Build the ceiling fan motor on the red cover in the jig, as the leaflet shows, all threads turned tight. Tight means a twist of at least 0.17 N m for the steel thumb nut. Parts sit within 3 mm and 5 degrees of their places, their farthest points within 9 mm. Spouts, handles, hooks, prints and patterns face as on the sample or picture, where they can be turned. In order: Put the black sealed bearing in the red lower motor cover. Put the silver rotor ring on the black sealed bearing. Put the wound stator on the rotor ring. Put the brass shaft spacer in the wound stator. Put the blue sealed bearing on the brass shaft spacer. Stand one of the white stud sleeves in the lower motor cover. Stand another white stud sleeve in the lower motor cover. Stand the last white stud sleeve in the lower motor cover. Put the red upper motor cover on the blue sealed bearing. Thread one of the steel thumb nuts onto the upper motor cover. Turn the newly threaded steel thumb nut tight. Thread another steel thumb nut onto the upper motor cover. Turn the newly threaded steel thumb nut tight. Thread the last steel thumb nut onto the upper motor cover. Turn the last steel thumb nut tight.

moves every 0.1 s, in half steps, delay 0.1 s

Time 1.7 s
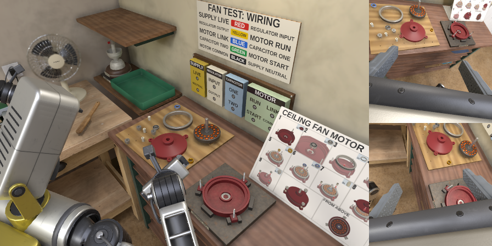C537 R473647385485559579578458547110e495656283 L385624442583553516526490404110e299654443

hold
L501506508
L504514521500496502500
L508528539500492504500
L513542558497490506460
L519554575497488508460
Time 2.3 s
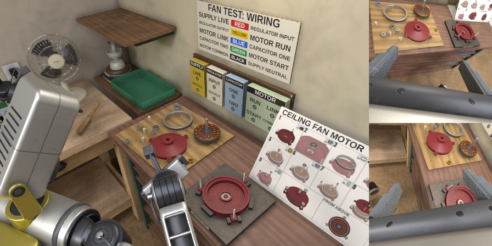C537 R473647385485559579578458547110e495656283 L387630450581556520530490405095e299657443

L524562585497486508460
L528566588497484510472
L532566586499484510500
L539566583499484510500
L543566580497484508500
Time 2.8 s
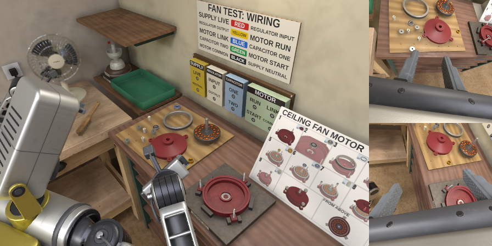C537 R473647385485559579578458547110e495656283 L395647472572563529544491411042e304663446

L547566578497484508500
L549568576499484510500
L556566573499484510500
L561566567497482508500
L563566562497482508500
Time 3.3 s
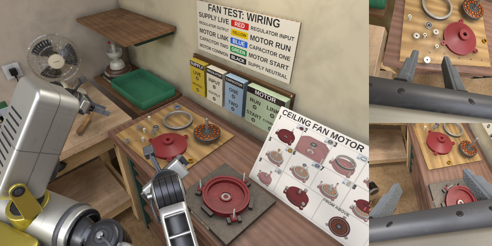C537 R473647385485559579578458546110e495656283 L409666492562570536557492418042e319668451

L568566558499484510500
L572564555499484510500
L575564549497482510500
L578564543497482508500
L582564538499482508500
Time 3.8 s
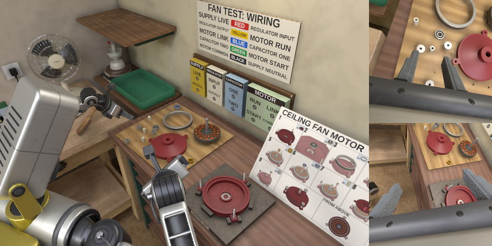C537 R473647385485559579578458546110e495656283 L427684506549576542569496428042e340670454

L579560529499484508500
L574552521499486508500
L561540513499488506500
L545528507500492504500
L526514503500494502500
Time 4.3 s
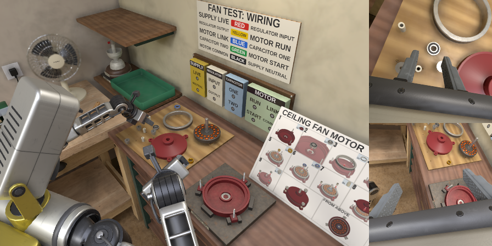C537 R473647385485559579578458547110e495656283 L445697511538580546577500436042e362669451

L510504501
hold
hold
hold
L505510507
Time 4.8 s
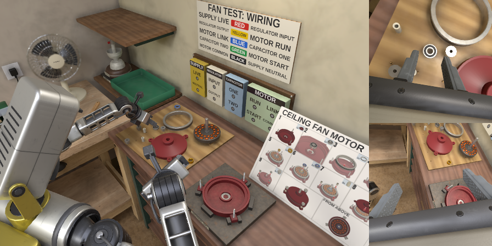C537 R473647385484559579578458547110e495656283 L446698512538580547578500437042e364669451

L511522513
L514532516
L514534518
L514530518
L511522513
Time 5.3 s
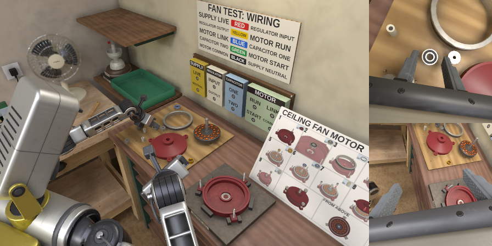C537 R473647385485559579578458547110e495656283 L449705516538580547578500437042e370669449

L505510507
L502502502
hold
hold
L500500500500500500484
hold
